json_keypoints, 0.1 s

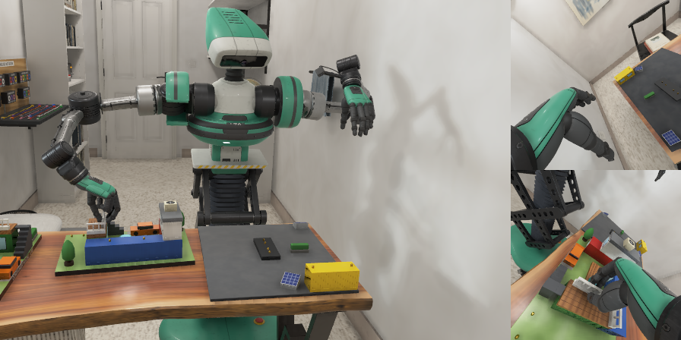R 401 -414 860, -2 3 -100, -6 100 3, 7, tips 16 34 124, 25 56 126, 6 57 126, -10 43 56, -22 42 51. L 360 328 1126, 0 -1 -100, -100 1 0, 96, tips 15 12 123, 21 -106 124, 4 -106 125, -13 -107 122, -28 -104 102. Base. Camera 1654 -231 1336, -95 19 -25, 19 98 5
{"right": {"points": [404.0, -417.8, 979.9, 402.0, -428.1, 859.6, 400.5, -400.7, 860.4], "thumb": [15.7, 34.3, 124.4], "index": [24.5, 56.2, 126.0], "middle": [5.9, 57.3, 125.6], "ring": [-9.8, 42.9, 56.1], "little": [-21.8, 41.9, 51.1]}, "left": {"points": [360.1, 328.9, 1245.6, 302.4, 328.7, 1125.4, 418.4, 327.5, 1125.7], "thumb": [15.0, 12.0, 123.1], "index": [21.1, -105.7, 124.2], "middle": [4.0, -106.2, 125.3], "ring": [-12.6, -106.9, 121.5], "little": [-28.2, -104.4, 102.2]}, "base": [0.0, 0.0, 0.000]}

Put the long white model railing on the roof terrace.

{"right": {"points": [404.1, -417.8, 975.6, 402.0, -424.4, 855.4, 400.8, -404.4, 856.0], "thumb": [17.3, 47.2, 120.4], "index": [23.0, 49.6, 123.7], "middle": [6.3, 51.5, 123.4], "ring": [-10.0, 42.8, 56.0], "little": [-21.1, 41.1, 51.7]}, "left": {"points": [360.1, 328.8, 1245.6, 302.4, 328.6, 1125.4, 418.4, 327.4, 1125.7]}}
